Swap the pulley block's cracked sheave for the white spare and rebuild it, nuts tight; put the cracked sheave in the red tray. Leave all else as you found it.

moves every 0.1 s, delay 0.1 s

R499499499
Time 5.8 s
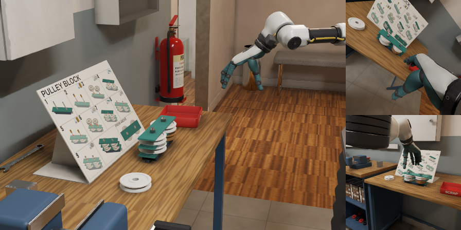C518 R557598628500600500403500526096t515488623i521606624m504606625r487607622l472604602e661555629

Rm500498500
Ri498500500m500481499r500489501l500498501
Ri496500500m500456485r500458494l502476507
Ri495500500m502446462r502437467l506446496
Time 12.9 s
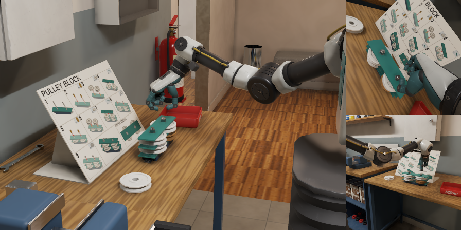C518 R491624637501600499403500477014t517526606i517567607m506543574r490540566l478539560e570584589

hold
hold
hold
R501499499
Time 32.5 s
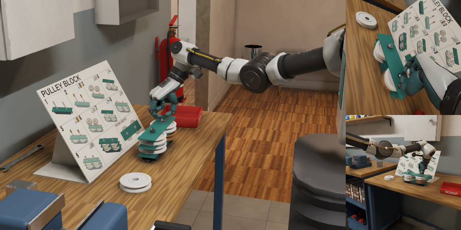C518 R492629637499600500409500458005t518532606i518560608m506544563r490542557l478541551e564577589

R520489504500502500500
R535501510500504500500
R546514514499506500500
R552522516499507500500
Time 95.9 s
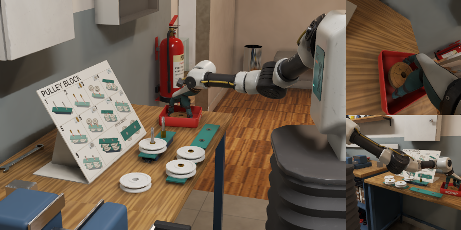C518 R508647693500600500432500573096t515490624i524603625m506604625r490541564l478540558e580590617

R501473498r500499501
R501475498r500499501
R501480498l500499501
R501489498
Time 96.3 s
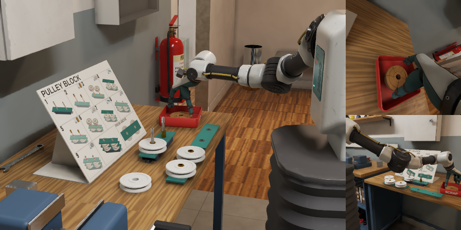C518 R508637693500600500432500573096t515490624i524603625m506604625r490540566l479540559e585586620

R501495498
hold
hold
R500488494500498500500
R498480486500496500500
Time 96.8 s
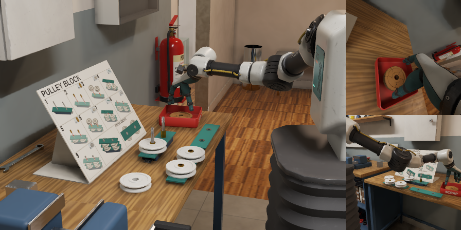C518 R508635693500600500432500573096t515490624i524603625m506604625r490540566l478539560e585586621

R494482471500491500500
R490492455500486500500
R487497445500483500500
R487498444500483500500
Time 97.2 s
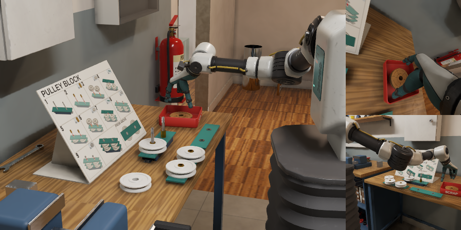C518 R505630680500600501422500563096t515490624i524603625m506604625r490540566l478539560e596581624

R487499445499483500500
R487499444499483500500
R486499445499483500500
R486499445499483500500
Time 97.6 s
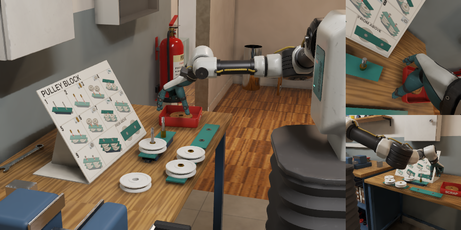C518 R500630658500600501409500542096t515490624i524603625m506604625r490540566l478539560e600580624

R486499445499482500500
R486498445500482500500
R486499446500483500500
R486499446499483500500
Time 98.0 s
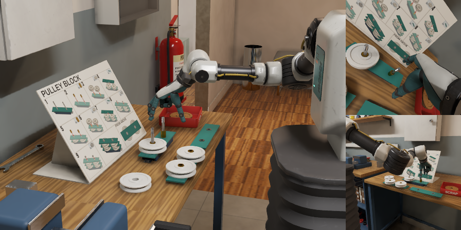C518 R494630636500600501402500519096t515490624i524603625m506604625r490540566l478539560e597590619

R487499446499483500500
R486498445500483500500
R486499445500483500500
R486499445500483500500
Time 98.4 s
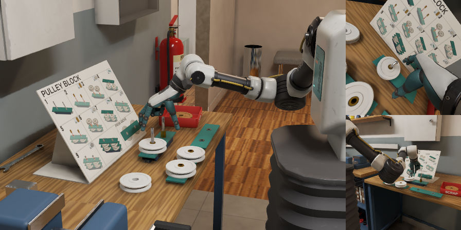C518 R489630614500600500400500495096t515490624i524603625m506604625r490540566l478539560e588605606

R487499446500483500500
R487499446500483500500
R486499445500483500500
R486499445500483500500
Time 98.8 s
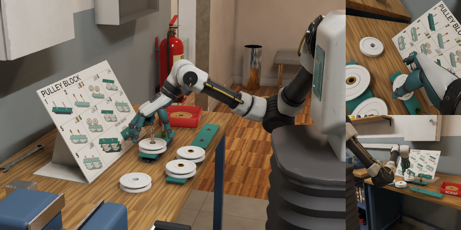C518 R483631592500600500404500471096t515490624i524603625m506604625r490540566l478539560e576615588

R487499445500483500500
R487499445500483500500
R488500448500484499500
R488502452500485499500
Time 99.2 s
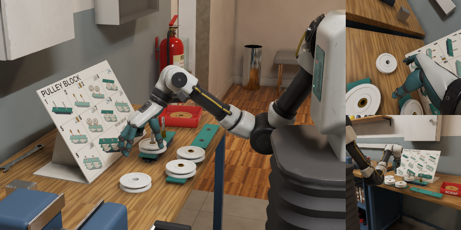C518 R478631573500600501412500452096t515490624i524603625m506604625r490540566l478539560e567619572

R492508466500489500500
R496514481
R500512493
hold
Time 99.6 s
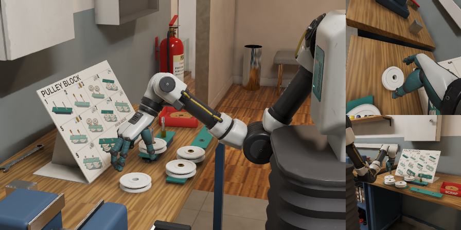C518 R475634558500600501421501439096t515490624i524603625m506604625r490540566l478539560e561619557

hold
hold
R500498498500499500500
hold
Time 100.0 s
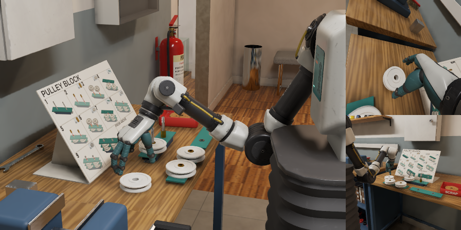C518 R475636558500600500421500439096t515490624i524603625m506604625r490540566l478539560e562619557

R501498499
hold
hold
hold
R501507500t500497499i500502499m500503500
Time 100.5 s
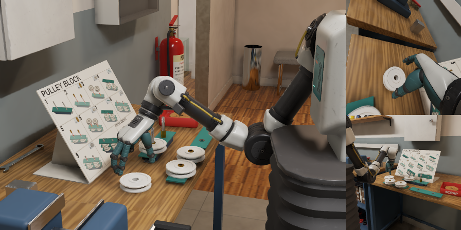C518 R475636558500600500421500438096t515490624i524603625m506604625r490540566l478539560e562619557

R501516501
R501521501
R501521500
R501519499
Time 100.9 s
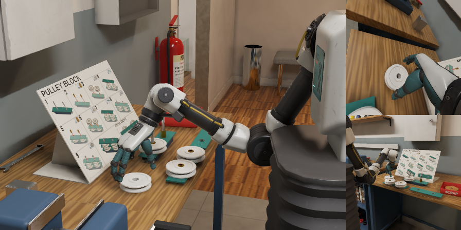C518 R475643559500600500421500438096t515488623i524605624m506607626r490540566l478539560e563620557

R501516498
R501509498
hold
hold
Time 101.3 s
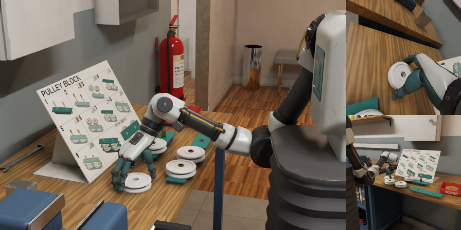C518 R475648558500600500421500438096t515487623i524605624m506607626r490540566l478539560e566621557

hold
Rt500510502i500491502m500495500
hold
Rt500508501i500493501m500496500
Rt500504500i500501500m500496500
Rt500499500m500496500
Rt500498500m500495500
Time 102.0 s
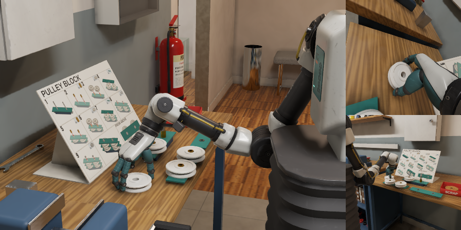C518 R475649558500600500421500438088t515497624i524599625m506600625r490540566l478539560e566621557

Rt500501500m501500500
Rt500511501i499496501m500497500r500500499l501500499
Rt500519501i499492501m500493500r500500497l501500497
Rt500521501i499490502m500489500
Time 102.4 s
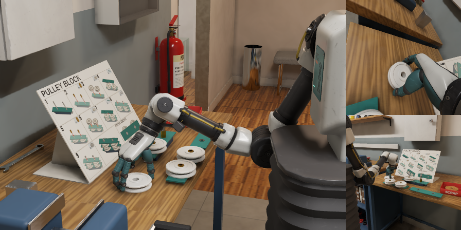C518 R475648558500600500421500438086t515498625i524599626m506599625r490540566l479539559e566621557

Ri499490502r500500497l501500497
Rt500520500i499489501m500488500r500500497
Rr500500497l500500498
Rr500500497l500500498
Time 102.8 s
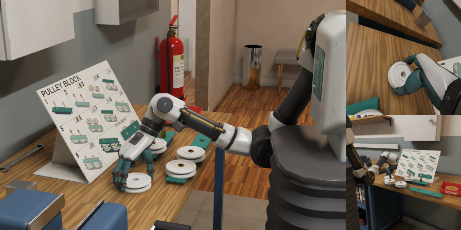C518 R475648558500600500421500438084t515499625i524598626m506598625r490540562l479539556e566621557

hold
Rt501521501r500501497l500501498
R501489500
R500477500
R498465508500503501500r500501499l500501499
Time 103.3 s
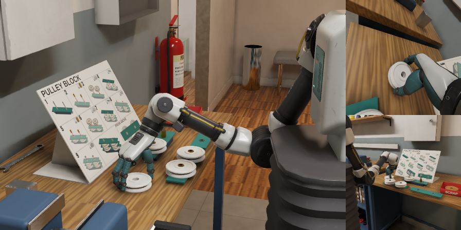C518 R475646559500600500421500438083t515499625i524597626m506598625r490541558l479540552e565621557

R497460519499506500500
R495459531500510500500
R494462538500512500500r499501499l500501499
R493463542500513500500
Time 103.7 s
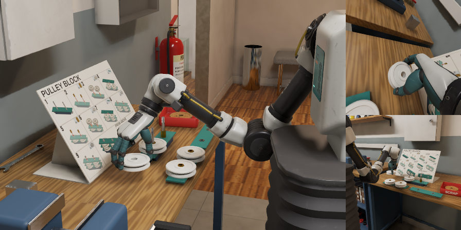C518 R473631568500600500416500446083t515499625i524597626m506598625r490541557l478541552e560617568

R493464543500513500500
R492464542500513500500
R492464542500513500500
R494469535500511500500
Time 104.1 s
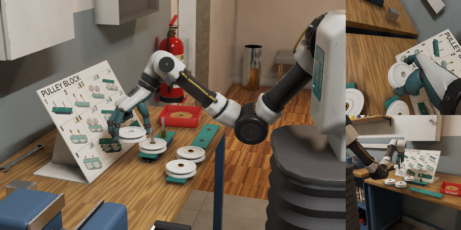C518 R469618586500600500407500463083t515499625i524597626m506598625r490542556l478542551e556609582

R496476527500509500500
R498485515501506501500
R500493505
hold
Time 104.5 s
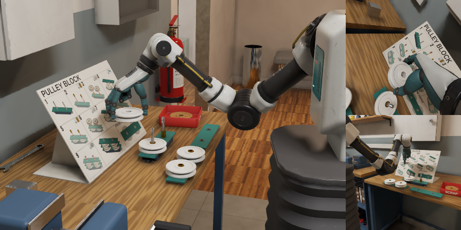C518 R468610596500600499404500473083t515499625i524597626m506598625r490542556l478542551e555604587

hold
B499501498
B495509487
B488521471
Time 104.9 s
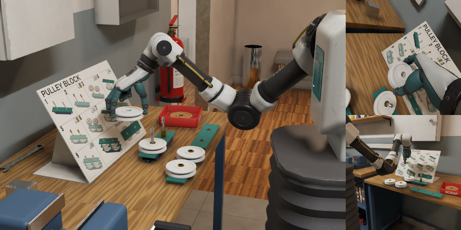C518 R468610596500600500404500474083t515499625i524597626m506598625r490542556l478542551e557605587

R503495495500500500500 B482531456
B479535450
B481533453
B486525465
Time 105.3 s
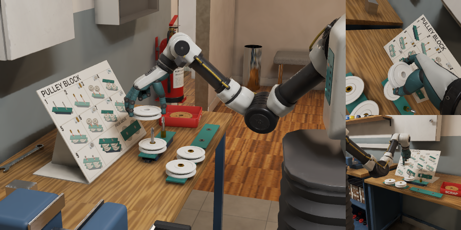C518 R488609597499600500401499486083t515499625i524597626m506598625r490542556l478542551e574605577

B493512482
hold
hold
hold
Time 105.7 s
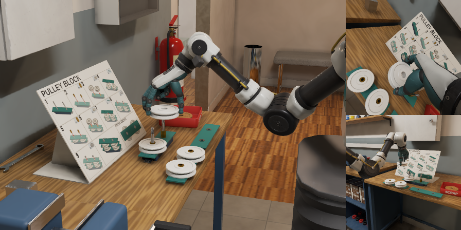C518 R494610598500600500400500491083t515499625i524597626m506598625r490542556l478542551e578604575

hold
hold
hold
hold
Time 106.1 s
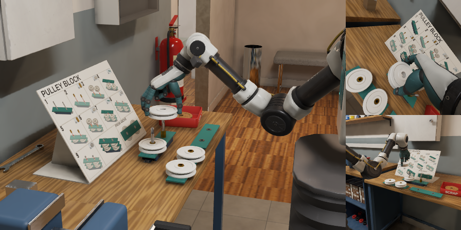C518 R494609598500600500400500491083t515499625i524597626m506598625r490542556l478542551e578605575

hold
hold
hold
R501500507500503500500
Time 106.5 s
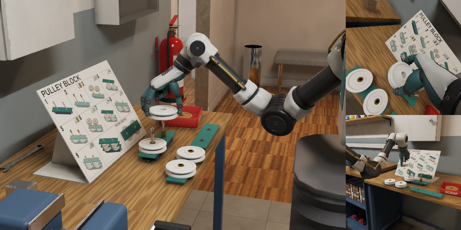C518 R494610599500600500400500491083t515499625i524597626m506598625r490542556l478542551e578604575

R501504519500506500500
R500508532500510500500
R500510541501512500500
R500511545501514500500
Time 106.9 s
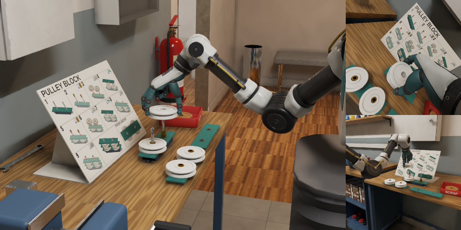C518 R493612606500600499400500498083t515499625i524597626m506598625r490542556l478542551e579603578

R500511546501514500500
R500510544501514501500
R500510543501513501500
R501508534501511500500
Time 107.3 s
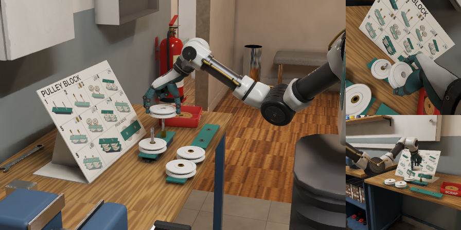C518 R493618625500600500402500518083t515499625i524597626m506598625r490542556l478542551e579599582

R500504523501508500500
R500501511
hold
hold
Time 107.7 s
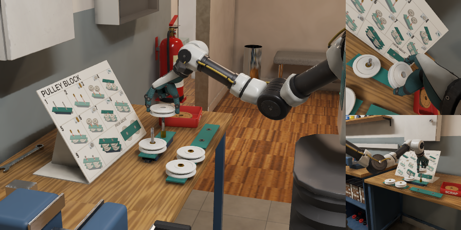C518 R493621636500600500404500529083t515499625i524597626m506598625r490542556l478542551e577595584

hold
hold
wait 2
R501507498
R501517498
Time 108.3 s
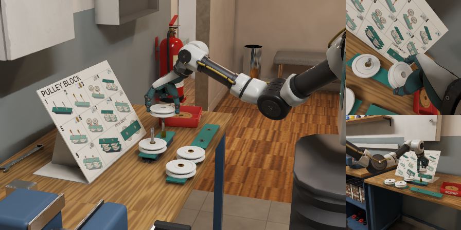C518 R493622636500600501404500529083t515499625i524597626m506598625r490542556l478542551e577596584

R501524498
R500523499
R501521498
R501518498
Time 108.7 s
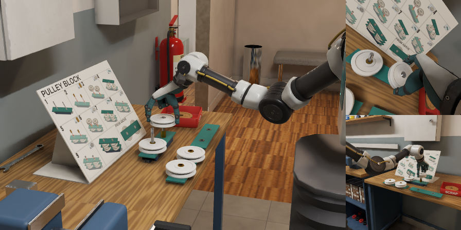C518 R493632636500600500404500529083t515499625i524597626m506598625r490542556l478542551e578598582

R501513499
R501507499
R501502499
hold
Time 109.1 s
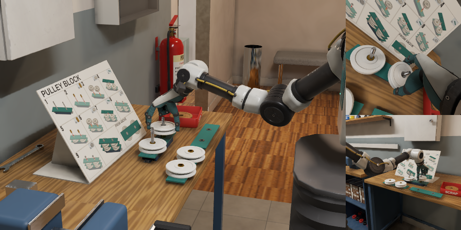C518 R493637636500600500404500529083t515499625i524597626m506598625r490542556l478542551e578599581

hold
R501504498
R501510498i500490502r500501499
R501512498
R500508499
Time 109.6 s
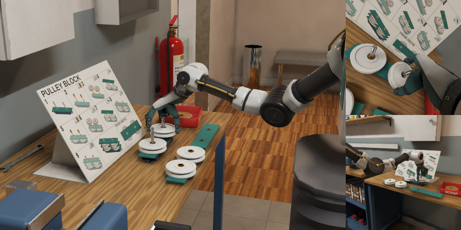C518 R493640636500600500404500529083t515499625i524597626m506598625r490542556l478542551e578600580

hold
R501499499
hold
hold
hold
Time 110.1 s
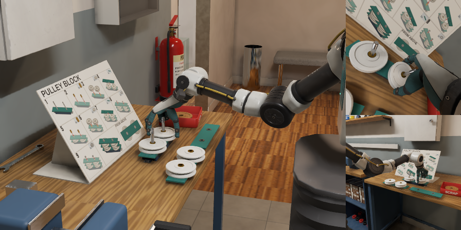C518 R493642636500600501404500529083t515499625i524597626m506598625r490543556l478542551e578600580

hold
R501498498
R501499498
hold
R501497499
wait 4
R501498498
Rt501518501i499491501m499490500
Rt500508501i500496501m500496500
Rt500499500i500501500m500501500
Rt500498500i500502500m500503500
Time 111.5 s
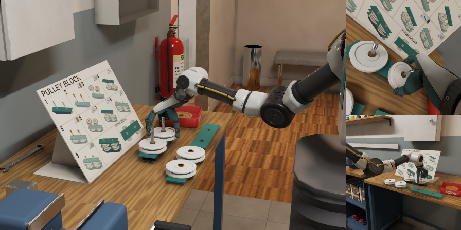C518 R493642636500600500404500529085t515498625i524598626m506598625r490543556l478542551e578600580

Rt500496500m500504500
Rt500493499i500504499m500506500r500499502l500499501
Ri500506499m500504500r500498506l501498505
Rr500499504l500499504
Ri500501500r500498504l501498504
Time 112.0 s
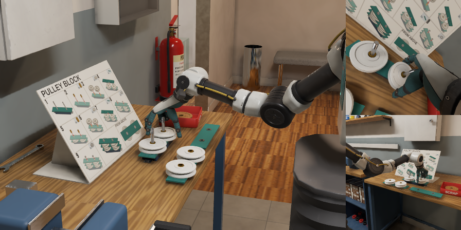C518 R493642636500600500404500529096t515491624i524603625m506604625r490541558l478541553e578600580

Rr500499505l501498503
Rl501499503
hold
Rr500500502l500500501
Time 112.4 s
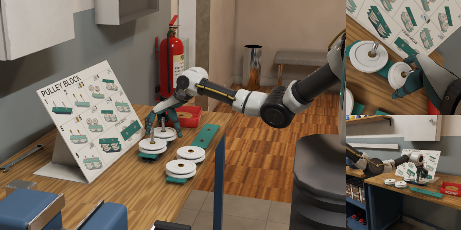C518 R493642636500600500404500529096t515490623i524604625m506604625r490540564l479538558e578600580

Rl500500501
hold
R501490499
R501478498
R501467499
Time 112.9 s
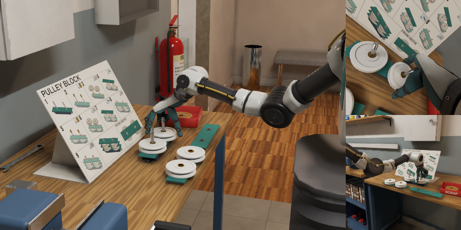C518 R493640636500600500404500529096t515490623i524604625m506604625r490540566l479539559e578600580

R501463498
R500464499
R500468499
R501480498
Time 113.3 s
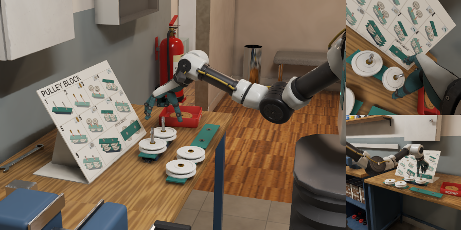C518 R493625636500600501404500529096t515490623i524604625m506604625r490540566l479539559e578597583

R501490498
hold
hold
hold
hold
